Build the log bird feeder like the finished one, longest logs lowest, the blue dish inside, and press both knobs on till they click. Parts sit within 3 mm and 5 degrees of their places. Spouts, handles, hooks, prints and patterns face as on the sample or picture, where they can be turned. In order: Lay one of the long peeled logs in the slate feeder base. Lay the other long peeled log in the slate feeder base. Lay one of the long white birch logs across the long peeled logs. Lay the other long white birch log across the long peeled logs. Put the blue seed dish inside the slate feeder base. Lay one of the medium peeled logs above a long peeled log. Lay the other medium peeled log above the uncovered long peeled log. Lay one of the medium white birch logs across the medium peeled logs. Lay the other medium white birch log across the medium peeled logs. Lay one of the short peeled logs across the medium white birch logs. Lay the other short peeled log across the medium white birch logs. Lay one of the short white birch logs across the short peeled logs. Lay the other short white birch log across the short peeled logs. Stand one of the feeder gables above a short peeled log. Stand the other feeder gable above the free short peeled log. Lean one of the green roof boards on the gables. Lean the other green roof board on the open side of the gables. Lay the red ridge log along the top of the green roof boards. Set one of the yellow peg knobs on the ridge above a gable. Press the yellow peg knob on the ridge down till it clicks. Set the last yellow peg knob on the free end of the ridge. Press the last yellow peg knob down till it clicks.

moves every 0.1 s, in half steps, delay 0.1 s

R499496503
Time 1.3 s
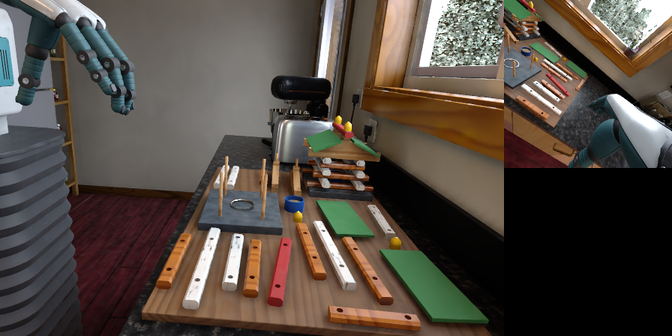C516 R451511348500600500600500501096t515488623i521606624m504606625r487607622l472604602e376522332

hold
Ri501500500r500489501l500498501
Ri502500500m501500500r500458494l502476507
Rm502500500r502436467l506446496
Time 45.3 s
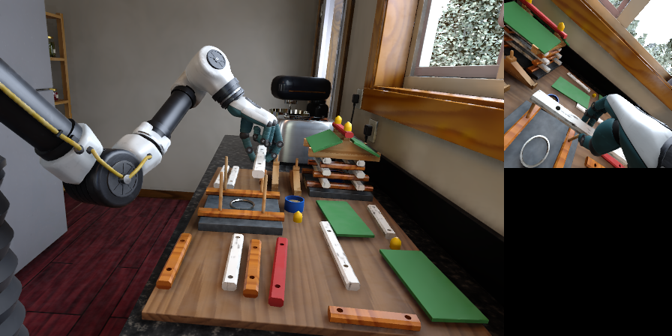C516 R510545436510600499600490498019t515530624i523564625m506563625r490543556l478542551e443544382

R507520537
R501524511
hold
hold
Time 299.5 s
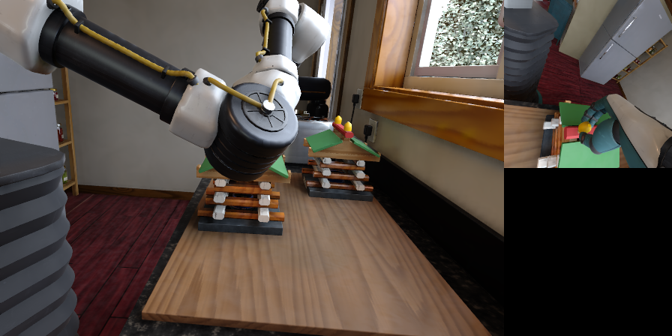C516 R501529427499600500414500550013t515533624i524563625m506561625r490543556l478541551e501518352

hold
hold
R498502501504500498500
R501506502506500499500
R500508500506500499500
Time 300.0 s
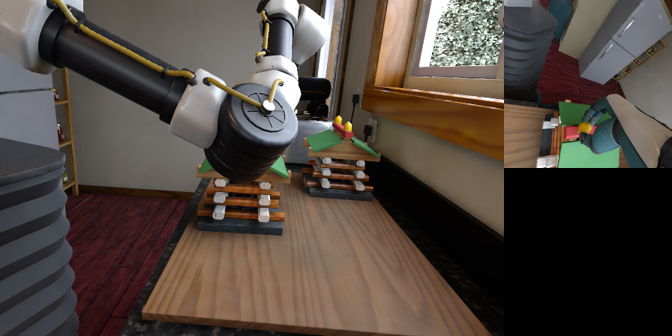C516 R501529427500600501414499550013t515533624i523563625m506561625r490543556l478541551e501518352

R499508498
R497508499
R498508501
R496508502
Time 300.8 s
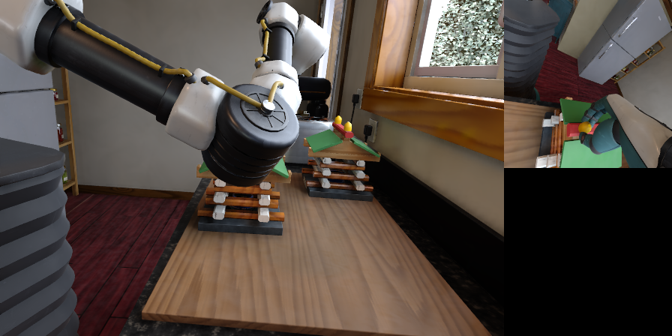C516 R501533427500600503414498550013t515533624i523563625m506561625r490543556l478541551e501518348

Rt500508498i499494498m500497499
Rt500503500i500498500m500499500
Rt500499500i500501500m500501500
Rt500497500i500504500m500503500
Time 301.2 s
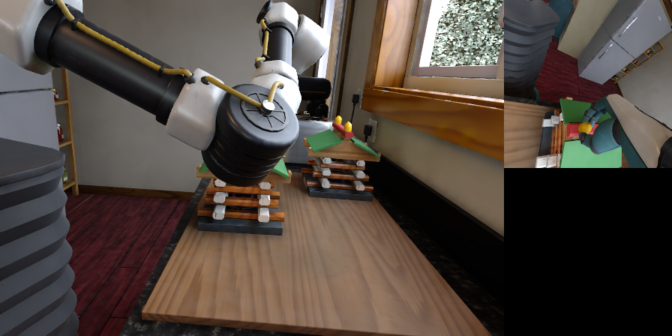C516 R501533427500600503414498550015t514533625i524563625m506561625r490543556l478541551e501518348

Rt500495500i500505500m500505500
Rt501491500i500508500m500509500r500500503l500500503
Rt501493500i500505500m500507500r500499503l500499503
Ri500502500m500504500r500498507l501498506
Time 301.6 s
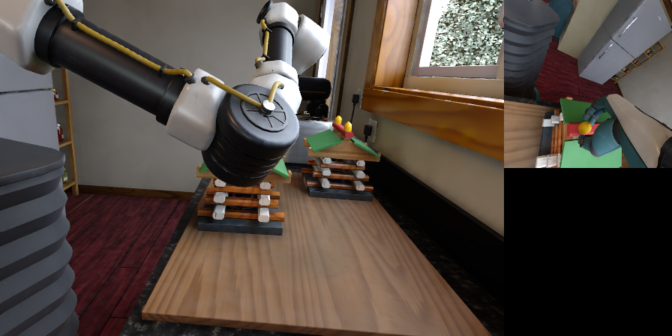C516 R501533427500600503414498550028t515526625i524570625m506568625r490542557l478541552e501518348

Rt500499500i500499500r500499504l500499504
Rl500500503
R496494502r500500502l500500502
R498482501
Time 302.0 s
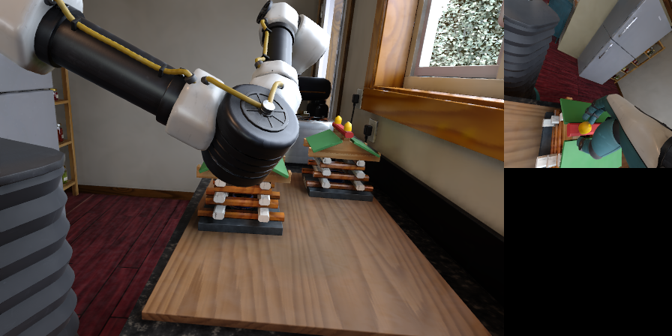C516 R501533427500600503414498550032t515523625i524570625m506570625r490541562l478540557e501518348

R496468502r500500502
R492458502r500500502l501500501
R483460506498500501500
R475472513496500500500
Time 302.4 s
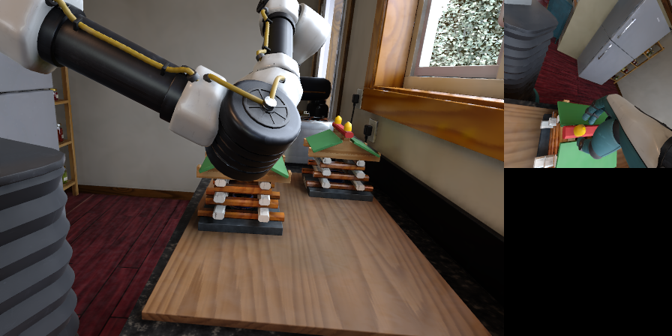C516 R501528428500600503414498550032t515523625i524570625m506570625r490541565l479540559e502517350

R469488518r500499501l500500501
R472504516497500499500
R481514512497500499500
R491518505497500499500
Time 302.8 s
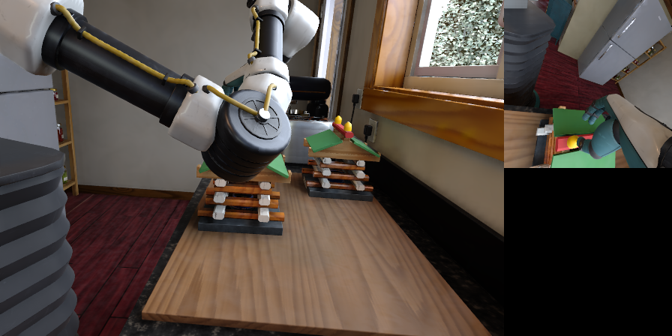C516 R496526431500600501414500550032t515523625i524570625m506570625r490540566l479539560e500520357

R496516500
R497520499
R498526501t501501500
R499534503
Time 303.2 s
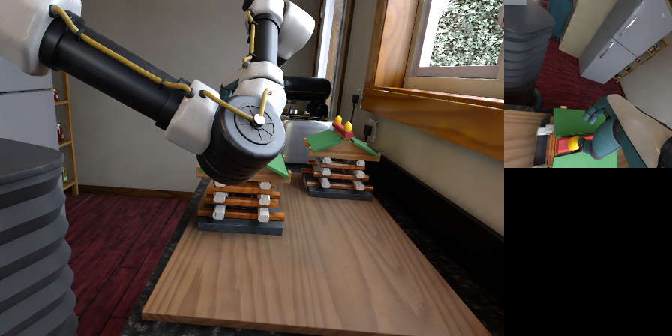C516 R495528430502600500414502550032t513523624i524570625m506570625r490540566l479539560e499522358

R499538503
R500538504t503501501
Rt504501501
Rt505501501
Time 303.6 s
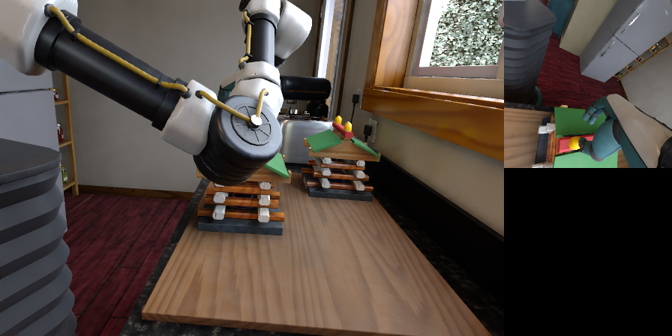C516 R495528430504600500414504550032t512524623i524570625m506570625r490540566l479539560e498522358

Rt505501502
Rt506501502
R498530505
R497518504
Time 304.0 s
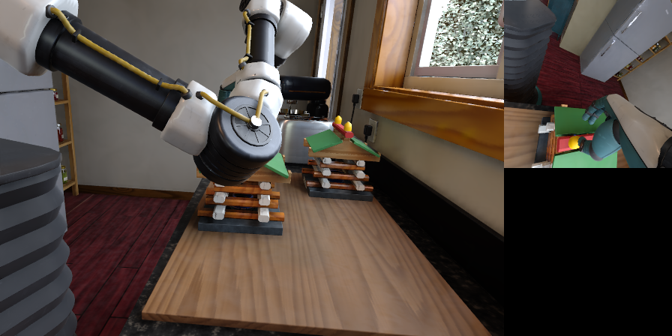C516 R495528430504600500414504550031t513524624i524570625m506570625r490540566l479539560e498523359

R499506503t506500502
R501492502
R505484497504500507500
R512482489t502500500
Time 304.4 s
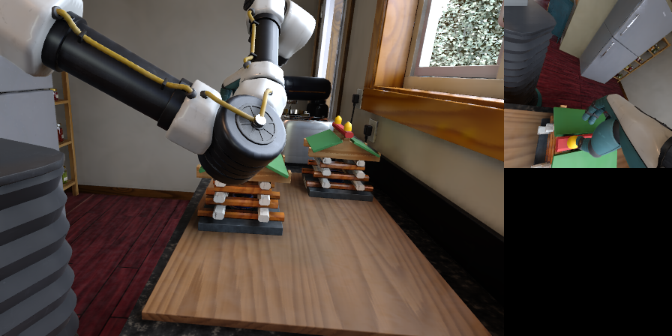C516 R496527431501600499413502550031t518524626i524570625m506570625r490540566l479539560e499522359

R519488484505500502500t497500499
R522498482505500502500t496500499
R520512486
R512524492503500501500
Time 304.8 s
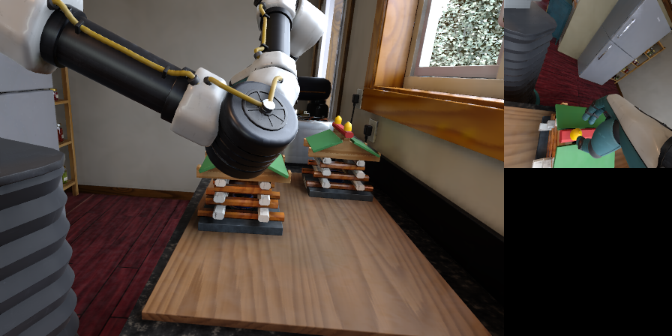C516 R500526428500600503413498550031t516524625i524570625m506570625r490540566l479539560e501517353

R501532497
R496532502
R496522502
hold
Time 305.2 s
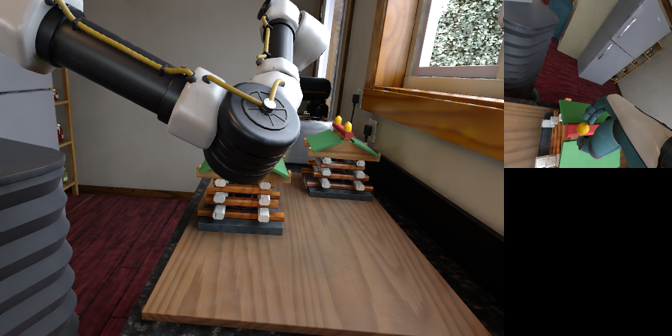C516 R501532427499600503413498550031t515524625i524570625m506570625r490540566l479539560e501517349

R497500499
hold
hold
hold
Rt500506500i500495500m500495500
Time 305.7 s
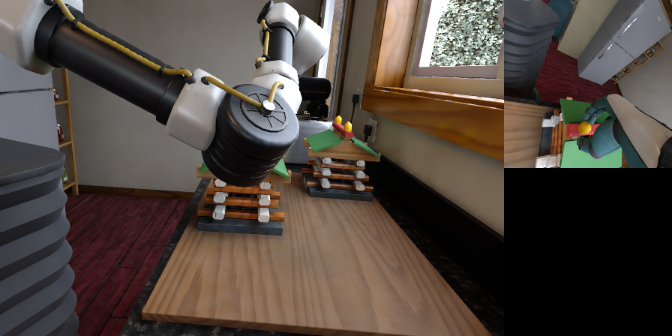C516 R501533427500600503413498550031t515524625i524570625m506570625r490540566l479539560e501518348

hold
Rt500506500i500495500m500495500
Rt500505500i500495500m500495500
Rt500505500i500494500m500495500
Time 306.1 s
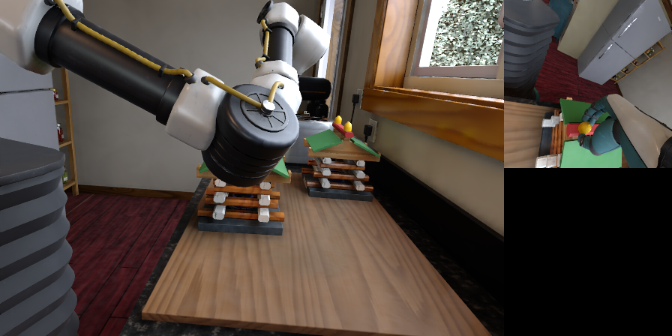C516 R501533427500600503413498550020t516530625i524565626m506565625r490540566l479539560e501518348

Rt499505500i500499500m500495500
Rt500500499m500498500
Rt500505498i499496499m500499499
Rt501509497i499493498m500497498r500500497l500500498
Rl501500497
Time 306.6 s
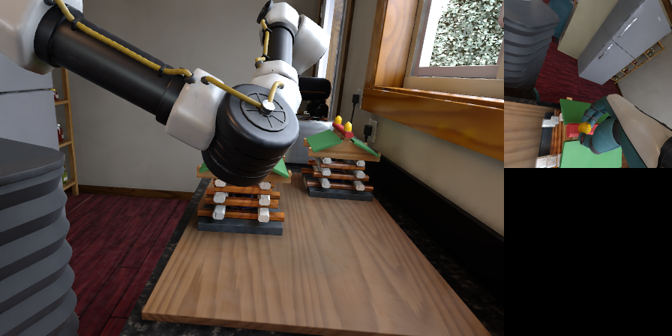C516 R501533427500600503413498550016t515532625i524564626m506562626r490540566l479539560e501518348

R497494499r500500497
R498488501r500500497l501501498
Rr500500497l500500498
R496490502r500500497l500500498
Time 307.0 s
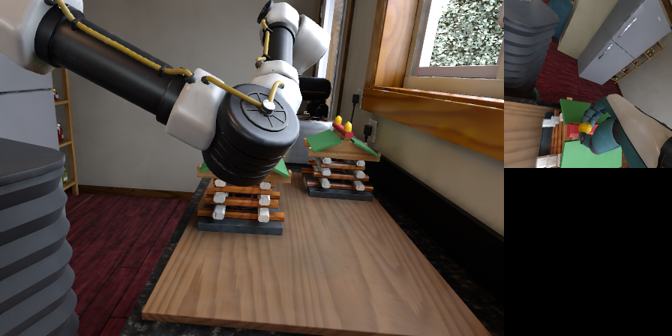C516 R501533427499600503413498550014t515533624i524562626m506562625r490540562l479540557e501518348

Rt501509498m500496499r500500497l500500498
Rt501510497i499494498m500496498l500501498
Rt501511497i499493498m500495498r500501498l500501498
Rl500501498
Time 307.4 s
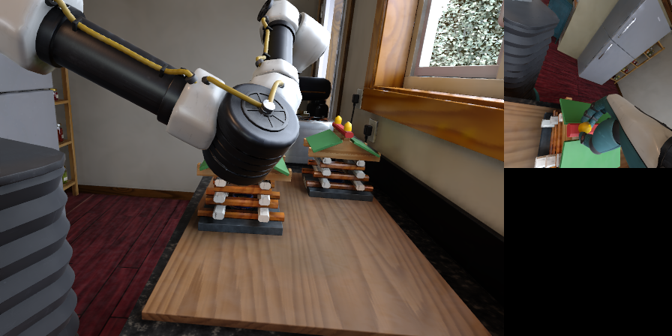C516 R501532428500600503413498550014t515533624i524562626m506562625r491540558l479541553e501518349

Rr499501498l500501498
R496496497
R496500497r499501499
R497504499
hold
Rt501508498i499495499m500497499r500502499
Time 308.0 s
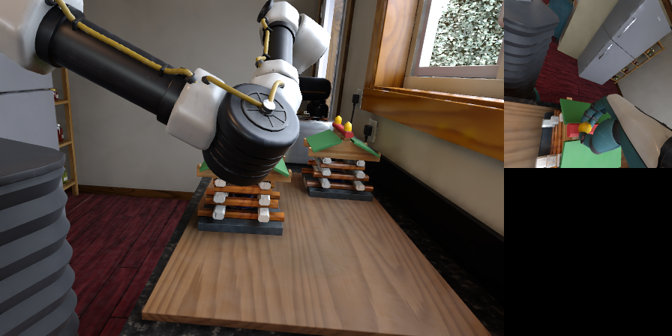C516 R501533427500600503413498550013t515533624i524562625m506561625r490541557l478542551e501518349

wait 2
Rt501504499i499497499m500498499r500499500
Rt500501500i500500499m500499500
Rt500498500i500502500m500502500
Rt500496500i500504500m500504500
Rt500489500i500510500m500511500r500499502l500499501
Rt500477499i499521499m500522499r500499504l500500503
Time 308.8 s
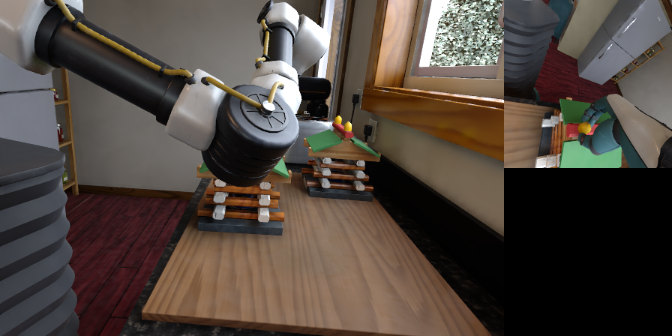C516 R501533427500600503413498550020t515530625i524565626m506565625r490542556l478542551e501518349

Rt500476500i499523500m500523500l500499503
Ri499516500r500499506l501497504
Rt500492500l501498504
Rr500500504
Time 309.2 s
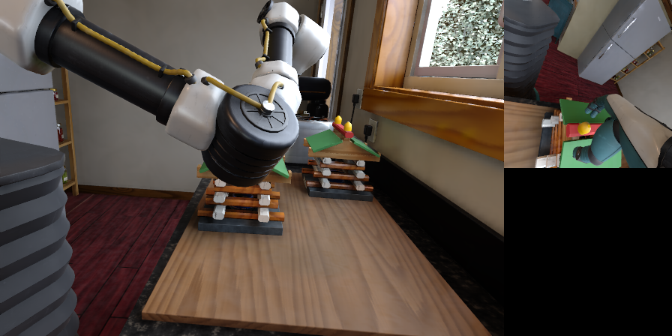C516 R501533427500600503413498550068t515506625i524589626m506588625r490540562l478539556e501518349

Rr500500502
Rr500500502l500500502
R497490499
R497476499
R490462503502498499500
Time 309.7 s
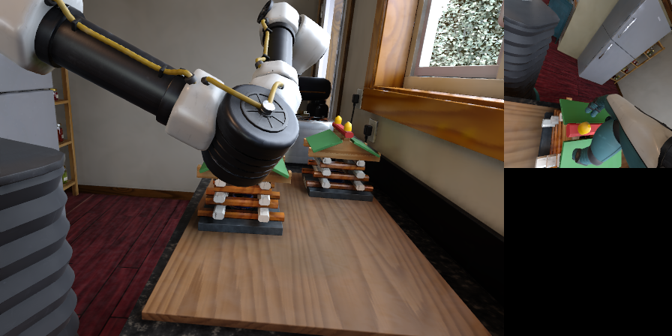C516 R501533427499600503413498550070t515504625i523589626m506589625r490540565l478539559e501518349

R479452506504496500500
R454454515510490502500
R425464525517482503500
R402478532523474502500
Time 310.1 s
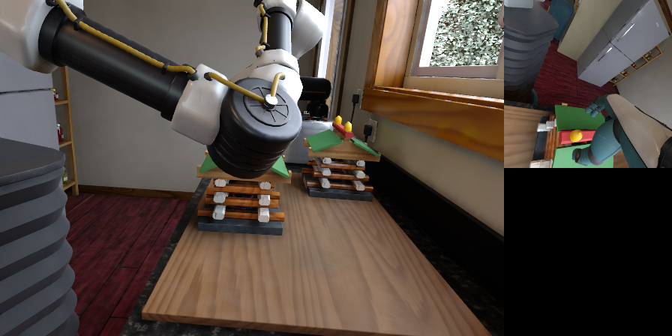C516 R498525429499600506412496547070t515504625i523589626m506589625r490540566l478539559e502516351

R393484537526472502500
R398490534526472502500
R411492532522476504500
R433494523517482503500
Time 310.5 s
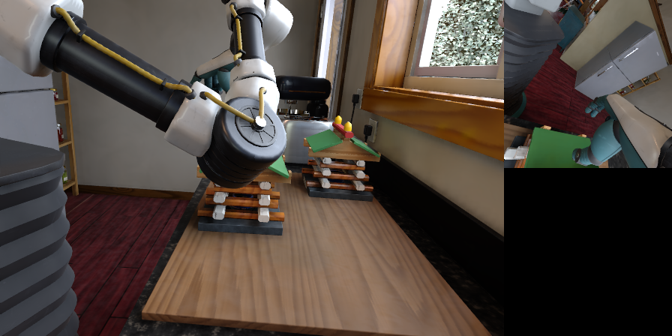C516 R478522436495597523405489529070t515504625i523589626m506589625r490540566l478539559e498524358

R452496516513488503500
R471496508507494501500
hold
R494496501
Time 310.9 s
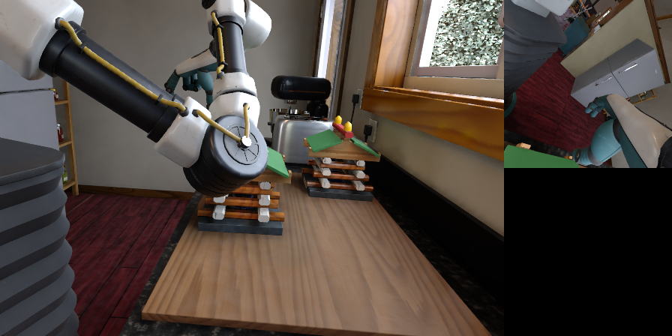C516 R468521440491595531403485519070t515504625i523589626m506589625r490540566l478539559e493529364

hold
hold
hold
hold
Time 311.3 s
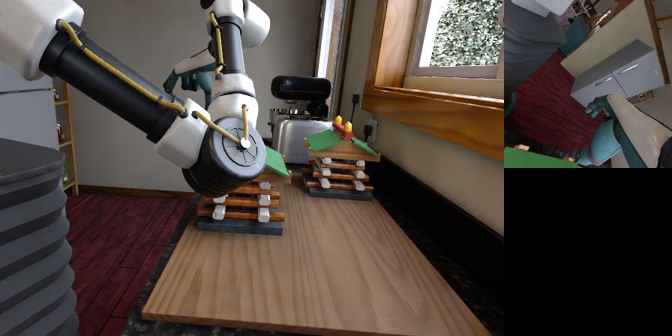C516 R467521440491595531403485519070t515504625i523589626m506589625r490540566l478539559e493530364

hold
hold
hold
hold
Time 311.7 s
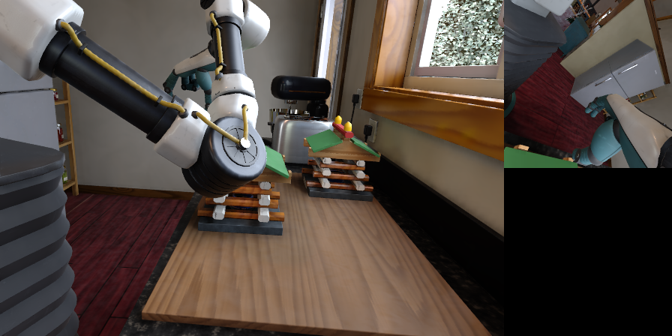C516 R467521440491595531403485519070t515504625i523589626m506589625r490540566l478539559e493530364

done
